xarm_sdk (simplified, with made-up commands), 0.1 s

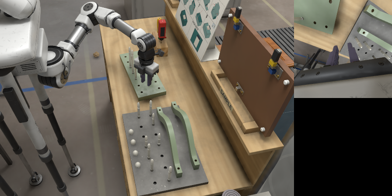R 650 -22 189, 0 1 -100, 62 -79 -1, 28. Camera 448 -966 1079, 15 68 -72, 98 -21 0
arm.set_servo_cartesian([649.6, -21.6, 188.7, -179.6, 0.0, 38.3])
arm.set_gripper_position(215)

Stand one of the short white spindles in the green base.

arm.set_servo_cartesian([654.4, -73.7, 174.2, -179.9, 0.0, 38.2])
